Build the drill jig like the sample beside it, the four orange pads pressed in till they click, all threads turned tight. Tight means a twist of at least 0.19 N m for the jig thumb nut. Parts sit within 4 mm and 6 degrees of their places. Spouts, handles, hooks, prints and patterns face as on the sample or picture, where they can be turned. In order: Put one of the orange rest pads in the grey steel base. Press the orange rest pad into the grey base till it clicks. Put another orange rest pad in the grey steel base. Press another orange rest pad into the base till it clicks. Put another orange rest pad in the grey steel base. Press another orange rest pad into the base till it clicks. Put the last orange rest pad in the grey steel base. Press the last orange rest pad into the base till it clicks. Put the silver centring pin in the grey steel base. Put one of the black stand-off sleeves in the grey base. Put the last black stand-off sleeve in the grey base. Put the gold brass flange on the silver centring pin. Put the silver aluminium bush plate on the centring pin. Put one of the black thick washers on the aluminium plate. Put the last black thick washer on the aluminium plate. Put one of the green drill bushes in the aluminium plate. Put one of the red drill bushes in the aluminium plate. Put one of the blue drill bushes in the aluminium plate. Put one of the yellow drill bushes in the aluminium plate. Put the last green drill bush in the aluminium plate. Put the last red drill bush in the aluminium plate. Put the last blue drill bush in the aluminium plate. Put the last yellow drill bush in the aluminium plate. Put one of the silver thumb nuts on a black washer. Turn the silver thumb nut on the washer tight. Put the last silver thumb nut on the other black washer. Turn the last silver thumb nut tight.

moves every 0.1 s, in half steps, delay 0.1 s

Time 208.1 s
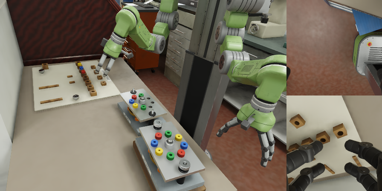C532 R455599458457590499502500400029t518477647i518522647m482523646r482478647e517583513 L584614366500600500436500577126t518574647i518426647m482426647r482574647e592574439

R423506588500482500500
R423506588500482500500
R424508586502482501500
R426510587502480501500
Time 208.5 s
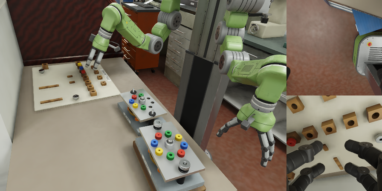C532 R439601476458591493515499401029t518477647i518522647m482523646r482478647e514586522 L584614366500600500436500577126t518574647i518426647m482426647r482574647e592574439

R427516585502478501500
R430524580500480500500
R440540570500484500500
R455550555502490501500
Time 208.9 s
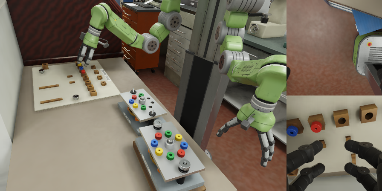C532 R424605492460591487530499405029t518477647i518522647m482523646r482478647e510587527 L584614366500600500436500577126t518574647i518426647m482426647r482574647e592574439

R475548532502494501500
R490534513
R500516504
R502506501
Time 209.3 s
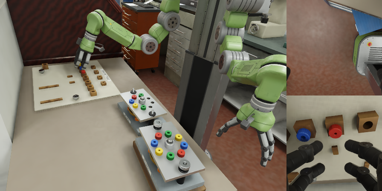C532 R419614498461591486534500406029t518477647i518522647m482523646r482478647e509590530 L584614366500600500436500577126t518574647i518426647m482426647r482574647e592574439

R503500499
hold
hold
hold
R502498501
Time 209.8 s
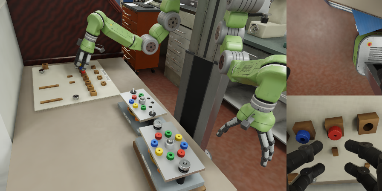C532 R419614498460591486533500406029t518477647i518522647m482523646r482478647e510590530 L584614366500600500436500577126t518574647i518426647m482426647r482574647e592574439

R503498499
hold
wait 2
R501510503
R501520503
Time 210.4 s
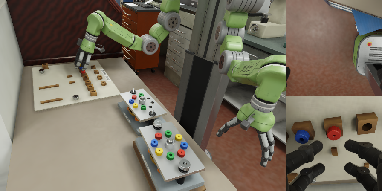C532 R420614497460591486533500406029t518477647i518522647m482523646r482478647e510590530 L584614366500600500436500577126t518574647i518426647m482426647r482574647e592574439

R501526503
R502522501t500503500i500496500m500498500r500503500
R502514501t500505500i500494500m500495500r500505500
R502508501t500505500r500506500
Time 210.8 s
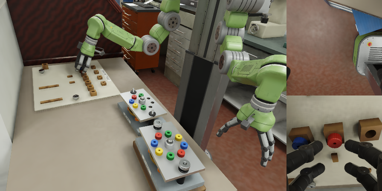C532 R420619497460591486533500406028t518478647i518522647m482522646r482478647e511591531 L584614366500600500436500577126t518574647i518426647m482426647r482574647e592574439

Rt500505500i500494500m500495500r500506500
Rt500505500m500495500r500505500
Rt500501500i500499500m500495500
Rt500506497i500490496m500493497r500508496
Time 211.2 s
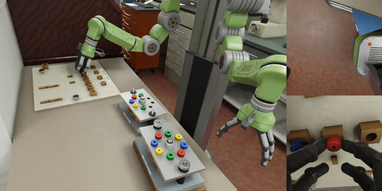C532 R420620497460591486533500406018t518483647i518517647m482518646r482484647e512591531 L584614366500600500436500577126t518574647i518426647m482426647r482574647e592574439

Rt500512494i500481491m500485493r500516492
R499496502t500516493i500476489m500482491r500519490
R501484503t500516493i500475488m500485492r500516492
R501472503m500488494
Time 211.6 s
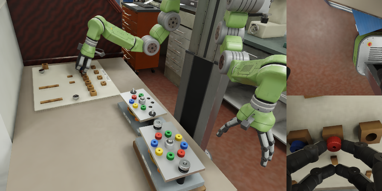C532 R420620497460591486533500406015t518485646i518516646m482507642r482495642e512591531 L584614366500600500436500577126t518574647i518426647m482426647r482574647e592574439

R502468501m500488494
R502470501
R502480501
hold
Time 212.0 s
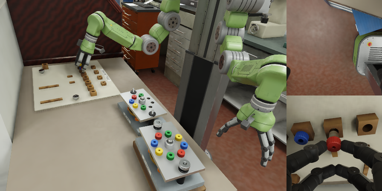C532 R420614497460591486533500406015t518484646i518515646m482507642r482496642e510590530 L584614366500600500436500577126t518574647i518426647m482426647r482574647e592574439

hold
hold
R507488495
R520478484
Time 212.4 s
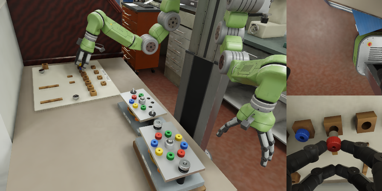C532 R420613497460591486533500406015t518484646i518515646m482507642r482496642e510590530 L584614366500600500436500577126t518574647i518426647m482426647r482574647e592574439

R543472460
R566472436500498500500
R580474423
R584478421500498500500
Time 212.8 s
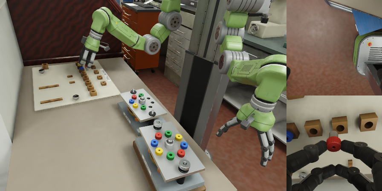C532 R429608487460591486534500406015t518484646i518515646m482507642r482496642e513589528 L584614366500600500436500577126t518574647i518426647m482426647r482574647e592574439

R584480421
R584480421498498499500
R584482421498498499500
R582482420
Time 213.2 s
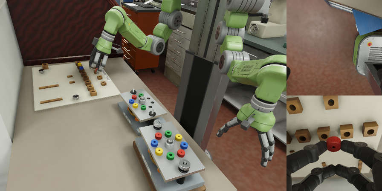C532 R447604470460590486535500406015t518484646i518515646m482507642r482496642e518589525 L584614366500600500436500577126t518574647i518426647m482426647r482574647e592574439

R582482420500498500500
R582480420
R584482421498496499500
R584480421
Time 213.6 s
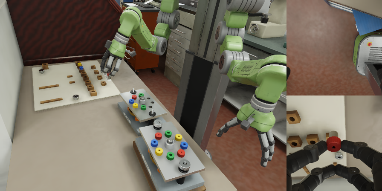C532 R464600454459590486535501407015t518484646i518515646m482507642r482496642e521587519 L584614366500600500436500577126t518574647i518426647m482426647r482574647e592574439

R584480421
R584480421
R582480420500498500500
R581480422
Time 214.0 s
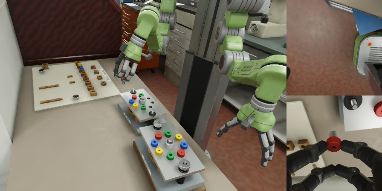C532 R481596437460590485536501407015t518484646i518515646m482507642r482496642e523583510 L584614366500600500436500577126t518574647i518426647m482426647r482574647e592574439

R583484423498496499500
R583488423
R582500424
R574514429498498499500
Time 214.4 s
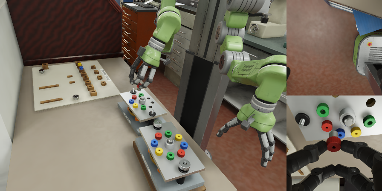C532 R498594420460590485538501407015t518484646i518515646m482507642r482496642e528578497 L584614366500600500436500577126t518574647i518426647m482426647r482574647e592574439

R555532451
R532540472
R512538491498498499500
R502526501
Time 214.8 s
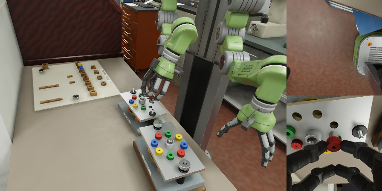C532 R508601410460590484538501408015t518484646i518515646m482507642r482496642e532577490 L584614366500600500436500577126t518574647i518426647m482426647r482574647e592574439

R498512503
hold
hold
hold
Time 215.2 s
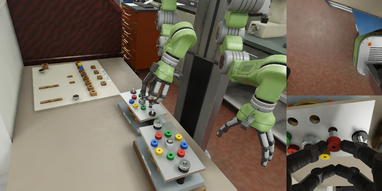C532 R508603410460590484539500408015t518484646i518515646m482507642r482496642e532579490 L584614366500600500436500577126t518574647i518426647m482426647r482574647e592574439

R500504504499500502500
R502508505501500503500
R502508505501500503500
R501506503
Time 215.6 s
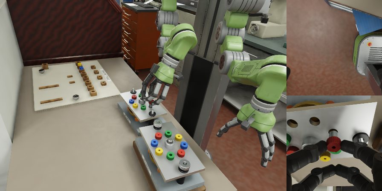C532 R508604410459590484539501408015t518484646i518515646m482507642r482496642e533579491 L584614366500600500436500577126t518574647i518426647m482426647r482574647e592574439

R501506503
R501506503
hold
hold
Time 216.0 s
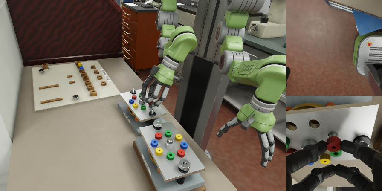C532 R508606410459590484539501408015t518484646i518515646m482507642r482496642e533580491 L584614366500600500436500577126t518574647i518426647m482426647r482574647e592574439

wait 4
R500498504
hold
hold
hold
R501502503
R501508503
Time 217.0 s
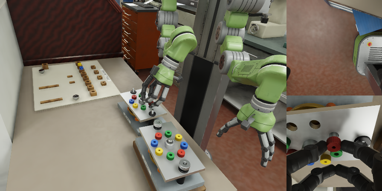C532 R508606410459590484539501408015t518484646i518515646m482507642r482496642e533580491 L584614366500600500436500577126t518574647i518426647m482426647r482574647e592574439

R501510503
R501510503t500512495i500481492m500491496r500509496
Rt500504499i500493498m500497499r500503499
R501498503t500499500i500501500m500501500r500499500
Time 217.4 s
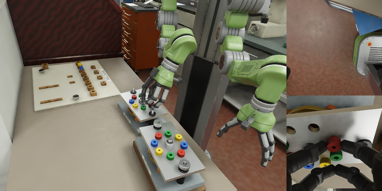C532 R508608410459590484539501408015t518484646i518515646m482507642r482495642e533581492 L584614366500600500436500577126t518574647i518426647m482426647r482574647e592574439

Rt500499500i500501500m500501500r500499500
Rt500498500i500502500m500502500r500498500
Rt500498500i500502500m500502500r500498500
R498494503t500497500i500503500m500503500r500497500
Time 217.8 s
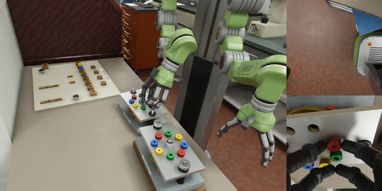C532 R508608410459590484539501408019t518482646i518518647m482509643r482494643e533581492 L584614366500600500436500577126t518574647i518426647m482426647r482574647e592574439

R498478503t500498500m500504501r500495501
R495464509t500499500m500507502r500491503
R478454527m500508503r500490503
R457454547t500498500i500502500m500509503r500490503
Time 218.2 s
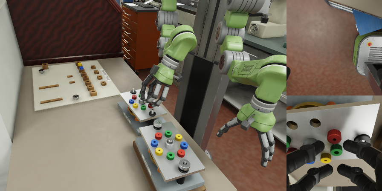C532 R508604410459590484539501408024t518480646i518520647m482513644r482489643e533580491 L584614366500600500436500577126t518574647i518426647m482426647r482574647e592574439

R438468569499502502500i500502500m500507502r500492502
R426484582t500498500
R420498588501504503500
R420506588501504503500
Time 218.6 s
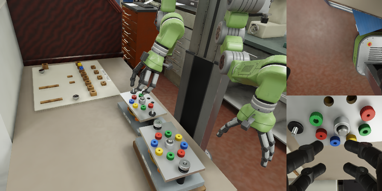C532 R496598422458589483539500408028t518478646i518522647m482521646r482479647e528581499 L584614366500600500436500577126t518574647i518426647m482426647r482574647e592574439

R419512587m500501500
R421512587499502502500
R420512588499504502500
R420512588
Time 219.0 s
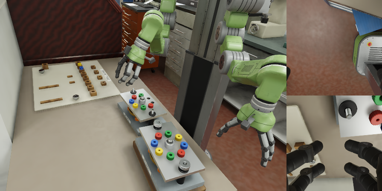C532 R480599440457589483537500407029t518477647i518522647m482522647r482478647e525586512 L584614366500600500436500577126t518574647i518426647m482426647r482574647e592574439

R421512587501502503500
R421514587501502503500
R421512587501504503500
R421512587
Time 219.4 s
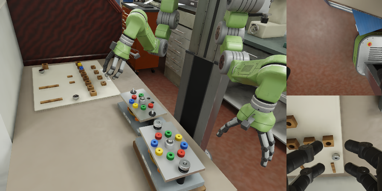C532 R463602457456588483536500407029t518477646i518522647m482523647r482478647e523590523 L584614366500600500436500577126t518574647i518426647m482426647r482574647e592574439

R421512587501502503500
R421512587498502503500
R422510585498504503500
R422512585
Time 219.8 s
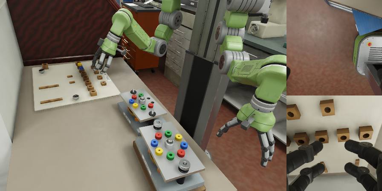C532 R447605475455588483535500406029t518477646i518522647m482523647r482478647e522592529 L584614366500600500436500577126t518574647i518426647m482426647r482574647e592574439

R421512587
R421512587501502503500
R422512585501504503500
R424514581501504503500
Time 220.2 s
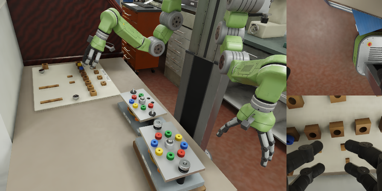C532 R431607492454587483533500406029t518477646i518522647m482523647r482478647e518593531 L584614366500600500436500577126t518574647i518426647m482426647r482574647e592574439

R433518575
R444520563
R466520540
R485518519
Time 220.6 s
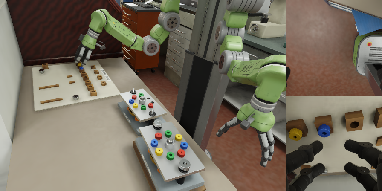C532 R416611507453587484532500405029t518477646i518522647m482523647r482478647e512593533 L584614366500600500436500577126t518574647i518426647m482426647r482574647e592574439

R497512505499500502500
hold
hold
hold
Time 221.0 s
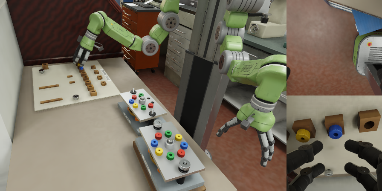C532 R414614509453587484532500405029t518477646i518522647m482523647r482478647e511593534 L584614366500600500436500577126t518574647i518426647m482426647r482574647e592574439

hold
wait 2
R503500499
hold
hold
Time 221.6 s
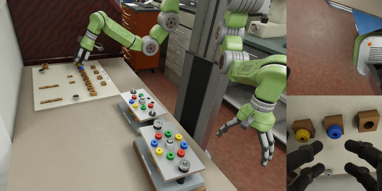C532 R414614509453587484532500405029t518477646i518522647m482523647r482478647e512593534 L584614366500600500436500577126t518574647i518426647m482426647r482574647e592574439

hold
R502510501
R502520501
R502524501
R501520503t500503500i500496500m500497500r500503500
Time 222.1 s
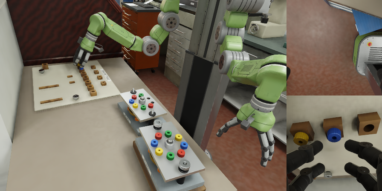C532 R414616509453587484532500405029t518477646i518522647m482523647r482478647e512593534 L584614366500600500436500577126t518574647i518426647m482426647r482574647e592574439

R501514503t500505500i500494500m500495500r500505500
Rr500505500
R502502501t500505500i500494500m500495500r500505500
Rt500505500m500495500r500505500
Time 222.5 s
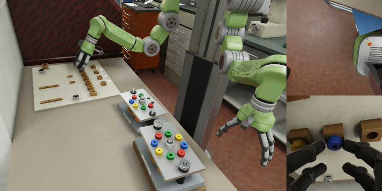C532 R414619509453587484532500405020t518482646i518518647m482519647r482481647e513594534 L584614366500600500436500577126t518574647i518426647m482426647r482574647e592574439

Rt500501500i500497499m500499500r500502500
Rt500506497i500488495m500491496r500509496
Rt500512494i500479490m500483492r500517492
R501496503t500517492i500475488m500479490r500521489
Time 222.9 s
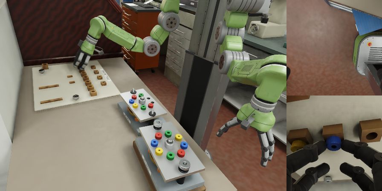C532 R414619509453587484532500405017t518483647i518516647m482515646r482486646e514594534 L584614366500600500436500577126t518574647i518426647m482426647r482574647e592574439

R501484503r500515492
R501472503t500516493i500474488m500487494r500513494
R501468503
R502470501
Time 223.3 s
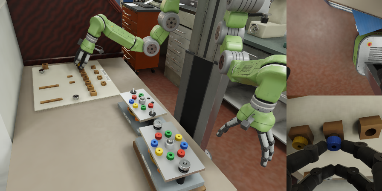C532 R414617509453587484532500405014t518485646i518515646m482506642r482495642e513594534 L584614366500600500436500577126t518574647i518426647m482426647r482574647e592574439

R502480501
hold
hold
hold
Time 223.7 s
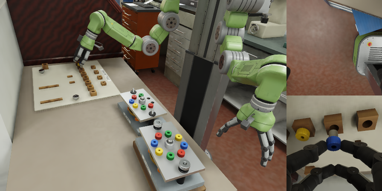C532 R414613509453587484532500405014t518484646i518515646m482506642r482495642e511593534 L584614366500600500436500577126t518574647i518426647m482426647r482574647e592574439

R503480499500498500500
R506462494500496500500
R513446477500494500500
R524446458500490500500
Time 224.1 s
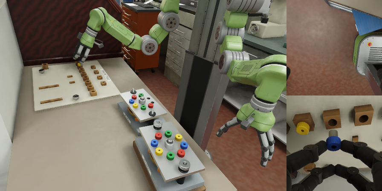C532 R415608508453587483534500406014t518484646i518515646m482506642r482495642e510592533 L584614366500600500436500577126t518574647i518426647m482426647r482574647e592574439

R538458437500486500500
R548478419500482500500
R557488408500480500500
R561492404500480500500
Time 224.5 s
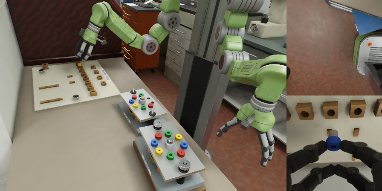C532 R423601494455587479543500410014t518484646i518515646m482506642r482495642e510590530 L584614366500600500436500577126t518574647i518426647m482426647r482574647e592574439

R565492406498480499500
R568494408498480499500
R572492410498480499500
R574492413498480499500
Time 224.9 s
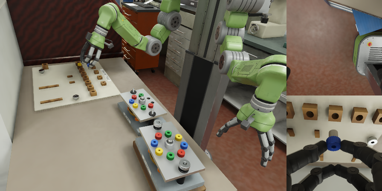C532 R436600474458587473555501417014t518484646i518515646m482506642r482495642e514590527 L584614366500600500436500577126t518574647i518426647m482426647r482574647e592574439

R578492415498480499500
R580492419498480499500
R584492421498480499500
R584492424498478499500
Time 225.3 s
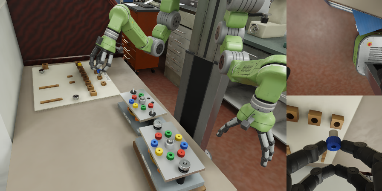C532 R452598456462587467566500425014t518484646i518515646m482506642r482495642e517590523 L584614366500600500436500577126t518574647i518426647m482426647r482574647e592574439

R587492427498478499500
R590492429498478499500
R593492433498480499500
R595492437498480499500
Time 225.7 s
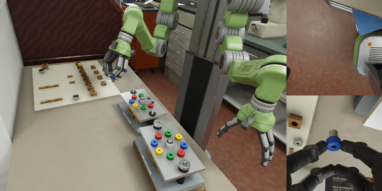C532 R471597440468587462577500436014t518484646i518515646m482506642r482495642e520589518 L584614366500600500436500577126t518574647i518426647m482426647r482574647e592574439

R598492440498480499500
R599492443498480499500
R599492446498482499500
R599494450498482499500
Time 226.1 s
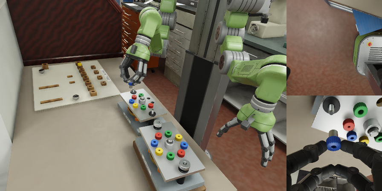C532 R491596427473586457585500447014t518484646i518515646m482506642r482495642e524588513 L584614366500600500436500577126t518574647i518426647m482426647r482574647e592574439

R591498457498482499500
R579506466500484500500
R557520477500488500500
R536534486498492499500
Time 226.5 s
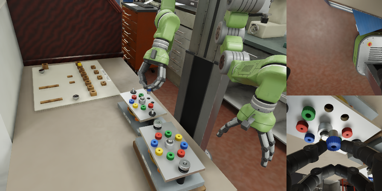C532 R509596418478586455590501456014t518484646i518515646m482506642r482495642e529587509 L584614366500600500436500577126t518574647i518426647m482426647r482574647e592574439

R516534495
R506524501498498499500
R501512503
hold
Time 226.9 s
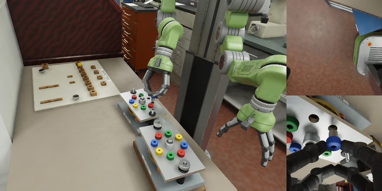C532 R513603416479586454591500459014t518484646i518515646m482506642r482495642e530590510 L584614366500600500436500577126t518574647i518426647m482426647r482574647e592574439

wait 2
R500498504
hold
R500502504
R501508503
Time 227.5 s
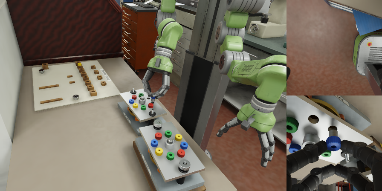C532 R513603416479586453591500459014t518484646i518515646m482506642r482495642e530590511 L584614366500600500436500577126t518574647i518426647m482426647r482574647e592574439

R501510503
R499508502
R499506502
R501504503
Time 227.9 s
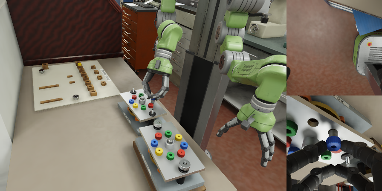C532 R512605416479586454591500459014t518484646i518515646m482506642r482495642e530590511 L584614366500600500436500577126t518574647i518426647m482426647r482574647e592574439

hold
R500500504
hold
hold
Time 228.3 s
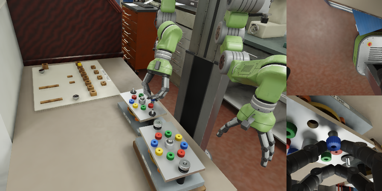C532 R512605416479586453591500459014t518484646i518515646m482506642r482495642e530591512 L584614366500600500436500577126t518574647i518426647m482426647r482574647e592574439

R501498503
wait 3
R500498504
hold
hold
R501498503
R501500503
